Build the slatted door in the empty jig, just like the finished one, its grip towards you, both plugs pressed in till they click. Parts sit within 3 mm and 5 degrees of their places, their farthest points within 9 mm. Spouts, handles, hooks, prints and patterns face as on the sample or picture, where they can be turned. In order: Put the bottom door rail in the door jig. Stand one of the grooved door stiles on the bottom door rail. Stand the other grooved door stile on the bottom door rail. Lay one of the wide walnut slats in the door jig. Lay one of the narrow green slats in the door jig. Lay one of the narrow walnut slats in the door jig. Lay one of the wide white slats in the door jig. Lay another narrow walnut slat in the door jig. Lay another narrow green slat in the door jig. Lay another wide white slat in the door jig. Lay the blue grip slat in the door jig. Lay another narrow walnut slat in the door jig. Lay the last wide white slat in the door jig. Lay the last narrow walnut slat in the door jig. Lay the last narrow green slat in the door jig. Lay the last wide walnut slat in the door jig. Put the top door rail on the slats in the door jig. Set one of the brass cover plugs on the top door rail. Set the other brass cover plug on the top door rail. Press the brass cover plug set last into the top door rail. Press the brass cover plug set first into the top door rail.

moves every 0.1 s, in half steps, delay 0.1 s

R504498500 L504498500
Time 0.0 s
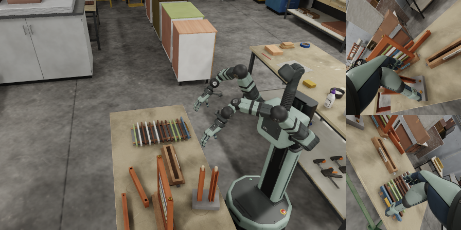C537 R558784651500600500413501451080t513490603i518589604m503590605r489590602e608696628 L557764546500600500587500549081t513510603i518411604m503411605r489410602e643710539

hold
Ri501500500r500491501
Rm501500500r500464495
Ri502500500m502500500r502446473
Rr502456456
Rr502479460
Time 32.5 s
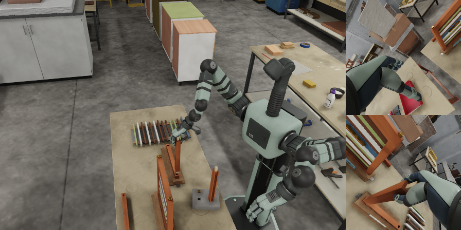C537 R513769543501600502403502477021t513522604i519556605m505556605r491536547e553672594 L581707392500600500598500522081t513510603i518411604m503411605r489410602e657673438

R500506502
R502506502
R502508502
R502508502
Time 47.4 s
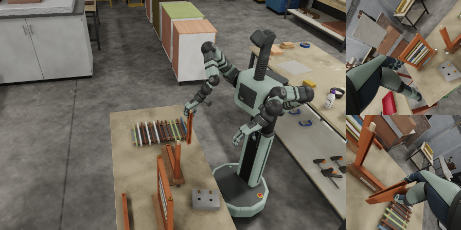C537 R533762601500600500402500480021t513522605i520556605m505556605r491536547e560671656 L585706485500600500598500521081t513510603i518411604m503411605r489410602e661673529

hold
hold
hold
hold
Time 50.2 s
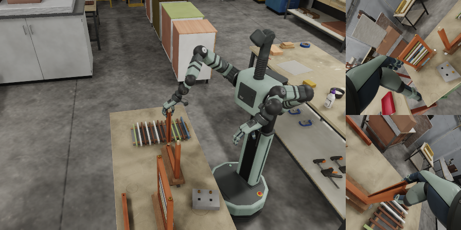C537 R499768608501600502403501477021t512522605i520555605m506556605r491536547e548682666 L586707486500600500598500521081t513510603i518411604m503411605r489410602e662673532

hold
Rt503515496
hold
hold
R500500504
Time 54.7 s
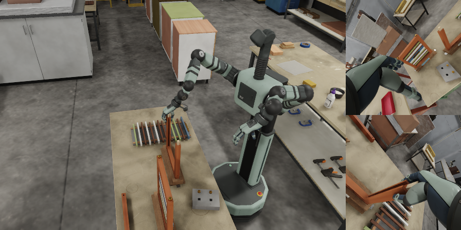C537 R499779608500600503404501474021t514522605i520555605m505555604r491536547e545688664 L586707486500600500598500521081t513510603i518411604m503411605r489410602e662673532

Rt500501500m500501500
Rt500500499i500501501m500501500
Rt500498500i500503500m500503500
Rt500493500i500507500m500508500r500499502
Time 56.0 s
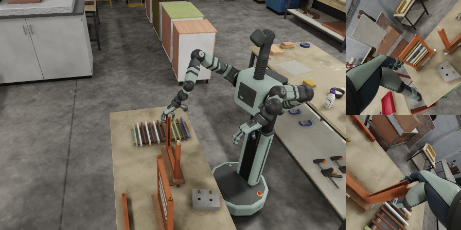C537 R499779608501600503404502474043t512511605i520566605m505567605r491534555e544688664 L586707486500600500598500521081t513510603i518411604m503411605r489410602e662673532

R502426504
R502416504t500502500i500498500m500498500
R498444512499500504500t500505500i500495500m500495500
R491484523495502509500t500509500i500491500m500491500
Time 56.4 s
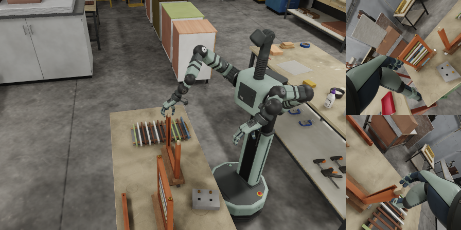C537 R499765608501600503404501474042t513512605i520566605m505567605r491534555e549681667 L586707486500600500598500521081t513510603i518411604m503411605r489410602e662673532

R486528534493502511500t500511500i500489500m500490500
R483558542495502511500t500507500i500494500m500495500
R486572550497500508500t500504500i500495500m500495500
R489576558499498504500i500498500m500499500e471546540
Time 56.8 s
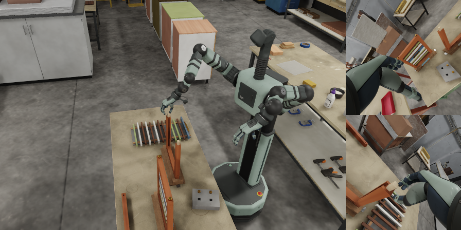C537 R496769614493600499403493475022t513522605i520556606m505557605r491534555e547682673 L586707486500600500598500521081t513510603i518411604m503411605r489410602e662673532

R490578562498496502500t500506498i499496499m500496499r500500499
R488582566500496500500t500502500i500499500m500498500r500500501
R486584566t500505499i500498499m500497499r501500500
R484584564500498500500t500499500i500501500m500500501r500500501
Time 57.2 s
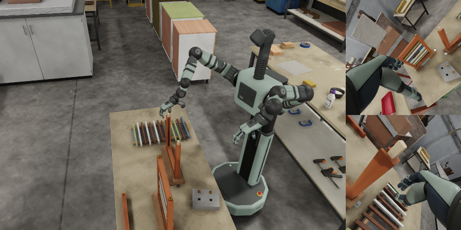C537 R493786627492600498404492473015t513526604i520552605m505554605r491534555e542693682 L586707486500600500598500521081t513510603i518411604m503411605r489410602e662673532

R486584564t500499500i500501500
R486584564500502502500m500501500
R486586562500504502500
R486586562500504500500e488564516
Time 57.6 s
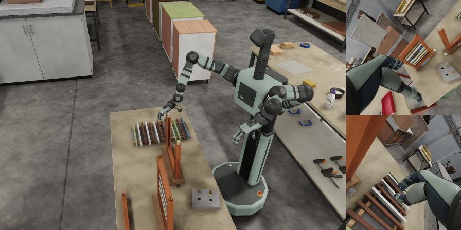C537 R489805641492600498404492473015t513525604i520553605m505554606r492534556e538704689 L586707486500600500598500521081t513510603i518411604m503411605r489410602e662673532

R485584560500504500500e489568511
R487582558500504502500
R490576548
R492570535500502500500
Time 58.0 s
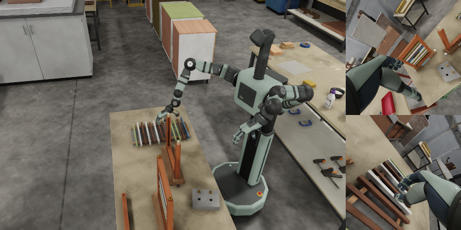C537 R485825654492600498403492476016t513525604i520553605m505554605r491534556e536718692 L586707487500600500598500521081t513510603i518411604m503411605r489410602e662673532

R498558518
R501542506
R502520502
hold
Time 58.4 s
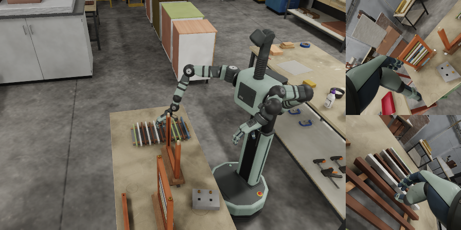C537 R484837658492600498403492476016t513525604i520553605m505554605r491534556e535729689 L586707487500600500598500521081t513510603i518411604m503411605r489410602e662673532

R502498500500500502500
hold
hold
hold
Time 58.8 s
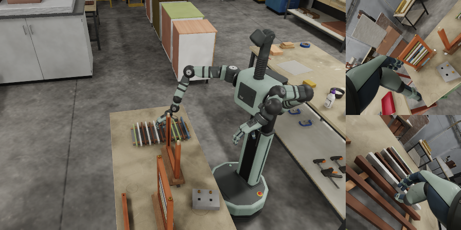C537 R484839658492600498403491477016t513525604i520553605m505554605r491534556e535729689 L586707487500600500598500521081t513510603i518411604m503411605r489410602e662673532

hold
hold
hold
R502498500
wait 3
R502506502
R502516502
R502520500
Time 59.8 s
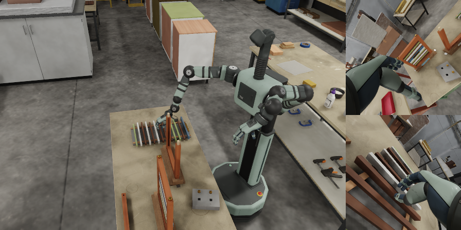C537 R484839658492600498403491476016t513525604i520553605m505554605r491534556e535730688 L586707486500600500598500521081t513510603i518411604m503411605r489410602e662673532

R502518500
R502510500
hold
hold
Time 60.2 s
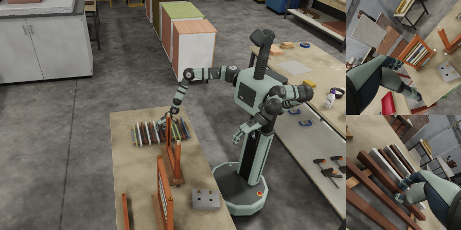C537 R484843658492600498403492477016t513525604i520553605m505554605r491534556e535733686 L586707486500600500598500521081t513510603i518411604m503411605r489410602e662673532

Rt500501500i500499500m500499500
Rt500504500i500496500m500496500
hold
Rt500504500i500495500m500496500
Rt500499500i500495500m500495500
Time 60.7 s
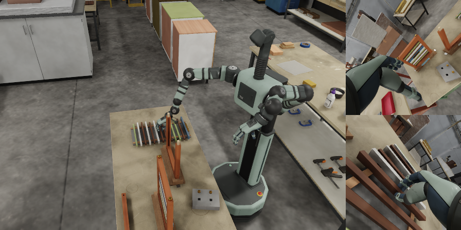C537 R484843658492600498403491477011t513528604i520551605m505551605r491534556e535733686 L586707486500600500598500521081t513510603i518411604m503411605r489410602e662673532

Rt500501500i500499500m500499500
Rt501507498i499498499m500498499r500500498
Rt501513496i499497498m500497498
Rt501513496i499495498r500500497
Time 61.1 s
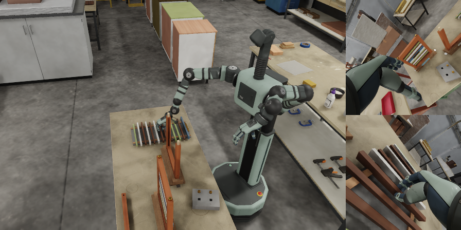C537 R484843658492600498403491477009t513527604i520549606m505549605r491534555e535733686 L586707486500600500598500521081t513510603i518411604m503411605r489410602e662673532

Rt501513496i499493498m499494497
Rt501512496r500500498
Rr500500498
Rr500500498
R502494502
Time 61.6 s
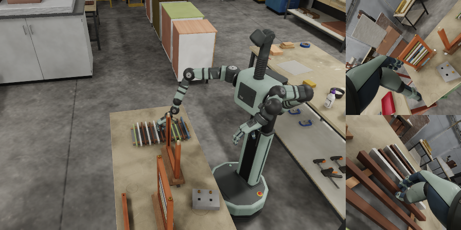C537 R484843658492600498403492477007t513529604i520549606m505549605r491534552e535733686 L586707486500600500598500521081t513510603i518411604m503411605r489410602e662673532

R502476502r500500498
R502456500
R507440495500500498500
R513430490500500496500r500501498
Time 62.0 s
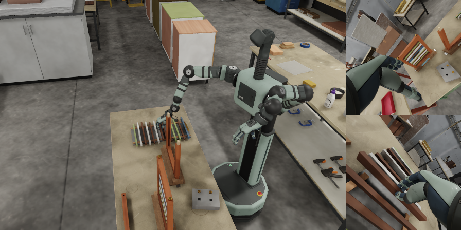C537 R484837658492600498403492476007t513529604i520549606m505549605r491534550e535729688 L586707486500600500598500521081t513510603i518411604m503411605r489410602e662673532

R527434474501498494500e506448517
R539442461503498490500
R548440448504496487500
R555438441504496485500r500501499
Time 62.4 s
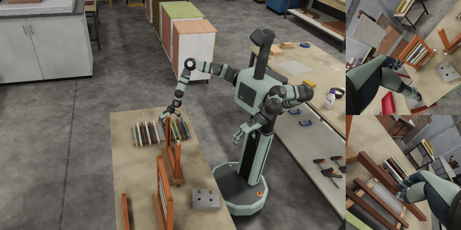C537 R491823652497600500403497475007t513529604i520549606m505549605r491535548e536717692 L586706487500600500598500521081t513510603i518411604m503411605r489410602e662673532

R559434436504496485500
R557434439504496487500
R551432437504498487500
R546430436503500490500
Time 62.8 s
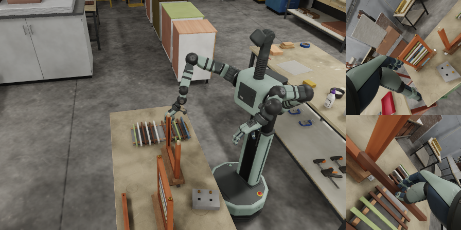C537 R502810640506600503404507472007t513529604i520549606m505549605r491536547e538704687 L586707486500600500598500521081t513510603i518411604m503411605r489410602e662673532

R540426433503502492500
R534426431501504492500
R530424430501506494500
R524422435502506498500
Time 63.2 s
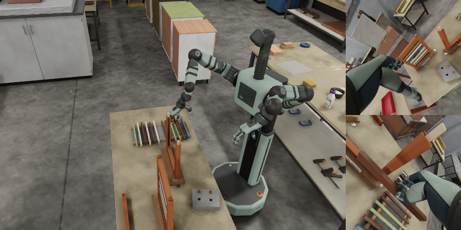C537 R511795626513599505404514474007t513529604i520549606m505549605r491536547e541692676 L586707486500600500598500521081t513510603i518411604m503411605r489410602e662673532

R520420433500506498500
R516422432498508498500
R512422432498508500500e526474450
R505424429500506500500
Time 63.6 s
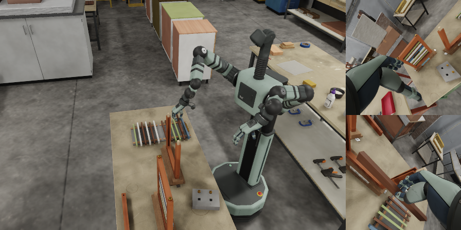C537 R516776609514599505403515480007t513529604i520549606m505549605r491536547e548683665 L586707486500600500598500521081t513510603i518411604m503411605r489410602e662673532

R495428426
R487434425
R476438424500496500500
R469446425498494500500
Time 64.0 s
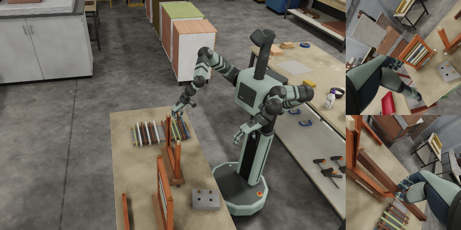C537 R515762594514599505403515482007t513529604i520549606m505549605r491536547e554679653 L586707486500600500598500521081t513510603i518411604m503411605r489410602e662673532

R465454430498494500500
R466466438500494500500
R479494460
R490516483498498502500
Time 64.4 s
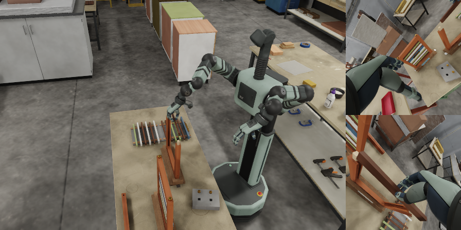C537 R508753577515599506404516478007t513529604i520549606m505549605r491536547e559683638 L586707486500600500598500521081t513510603i518411604m503411605r489410602e662673532

R496516499
hold
hold
hold
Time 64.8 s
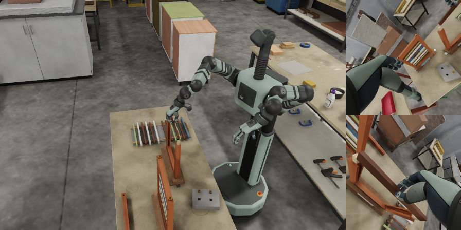C537 R506755574514599506404515477007t513529604i520549606m505549605r491536547e559685635 L586707486500600500598500521081t513510603i518411604m503411605r489410602e662673532

hold
hold
hold
hold
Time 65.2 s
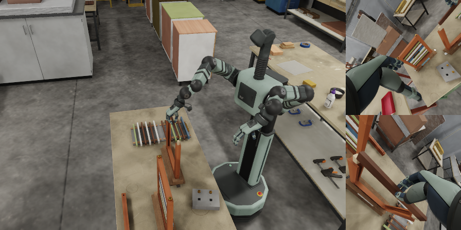C537 R506755574514599506404515477007t513529604i520549606m505549605r491536547e559685635 L586707486500600500598500521081t513510603i518411604m503411605r489410602e662673532

hold
hold
R503498506t500511497i499492497m500495498
hold
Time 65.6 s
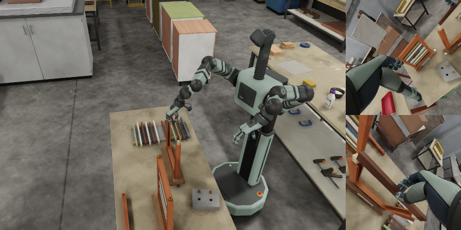C537 R506755574514599506404515477007t513529604i520549606m505549605r491536547e559685635 L586707486500600500598500521081t513510603i518411604m503411605r489410602e662673532

R501498506
hold
Rt502512496i498494498
hold
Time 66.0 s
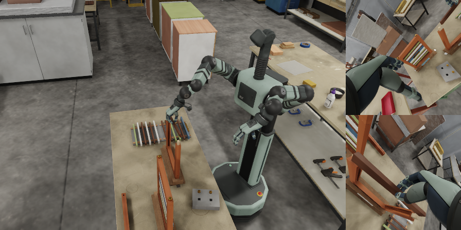C537 R506755575514599506404515477007t511529604i520548605m505549605r491536547e559685635 L586707486500600500598500521081t513510603i518411604m503411605r489410602e662673532

R502500504500502500500
R502500504500504500500
R502498504500506502500
R500498504502508502500
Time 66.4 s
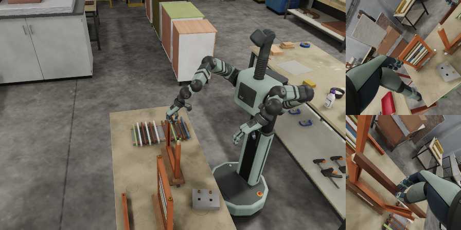C537 R506755575514599505403515479007t512529604i519548605m505549605r491536547e559685635 L586707486500600500598500521081t513510603i518411604m503411605r489410602e662673532

R500498504502506502500
R502500502500506502500
hold
R501500506500502500500
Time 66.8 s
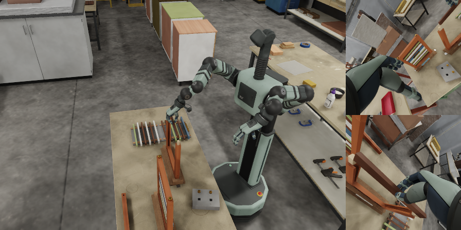C537 R506755574513599506402513484007t512529604i519548605m505549605r491536547e560686633 L586707486500600500598500521081t513510603i518411604m503411605r489410602e662673532

R501498506
hold
hold
Rt503512496
hold
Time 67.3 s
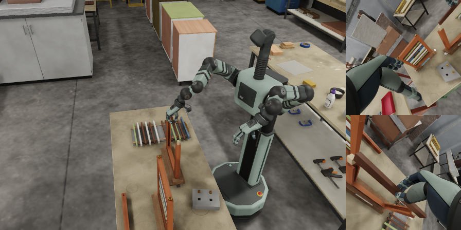C537 R506755575513599506402514485007t512529604i519548605m505549605r491536547e561686633 L586707486500600500598500521081t513510603i518411604m503411605r489410602e662673532

hold
R502504504498498500500
R502510502
R502516504498498500500
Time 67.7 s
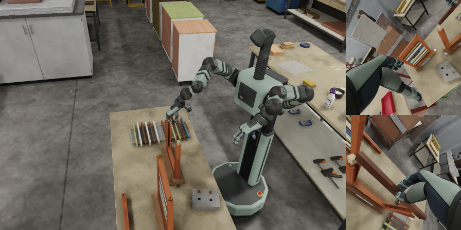C537 R506755574513599506402513484007t512529604i519549605m505549605r491536547e560686633 L586707486500600500598500521081t513510603i518411604m503411605r489410602e662673532

R502524504
R500526504
R500522504
R500512504
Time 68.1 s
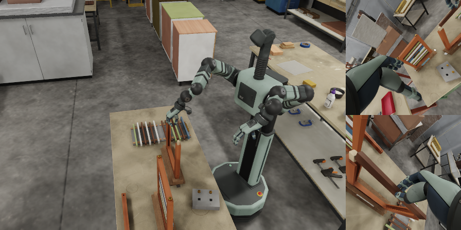C537 R506760574513599505402513483007t512529604i519549605m505549605r491536547e559688634 L586707486500600500598500521081t513510603i518411604m503411605r489410602e662673532

hold
hold
R502498504
hold
hold
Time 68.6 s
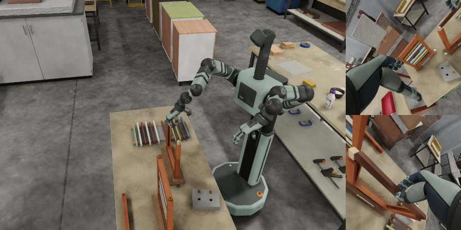C537 R506762574513599505402513483007t512529604i519549605m505549605r491536547e558688633 L586707486500600500598500521081t513510603i518411604m503411605r489410602e662673532

hold
R502504504498496500500
R502508504498494500500
R500508504498496500500
R499508504
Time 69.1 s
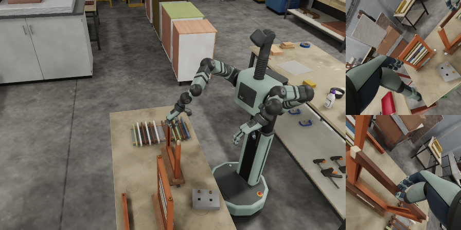C537 R506764574512599504403513480007t512529604i519549605m505549605r491536547e557688634 L586707486500600500598500521081t513510603i518411604m503411605r489410602e662673532

R494506503
R494504503
R500506504497500510500
R509506505495500521500
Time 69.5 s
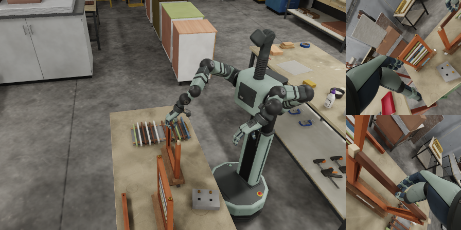C537 R505765574511599504403512480007t512529604i519549605m505549605r491536547e557690634 L586707486500600500598500521081t513510603i518411604m503411605r489410602e662673532

R509502505496500515500
hold
hold
hold
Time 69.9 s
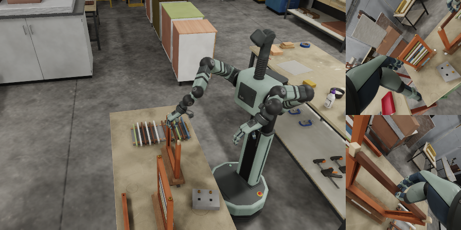C537 R506766574503600501402503479007t512529604i519549605m505549605r491536547e557688636 L586707486500600500598500521081t513510603i518411604m503411605r489410602e662673532

hold
R502498504
hold
hold
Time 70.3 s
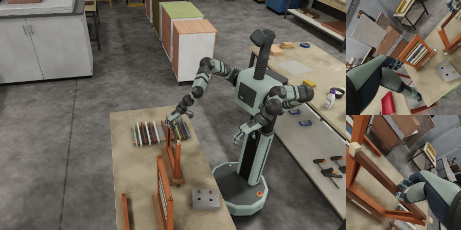C537 R506766574503600502402503479007t512529604i519549605m505549605r491536547e557688636 L586707486500600500598500521081t513510603i518411604m503411605r489410602e662673532

hold
hold
R502520504499500504500
R505546505499500508500
R505566505499500508500
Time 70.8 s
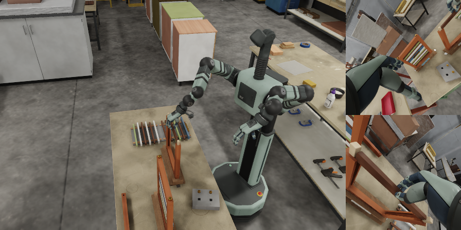C537 R506767574503600501402503479007t512529604i519549605m505549605r491536547e556688636 L586707486500600500598500521081t513510603i518411604m503411605r489410602e662673532

R505576505499500508500
R503578506499500506500
R502580504e482558484
R500580502
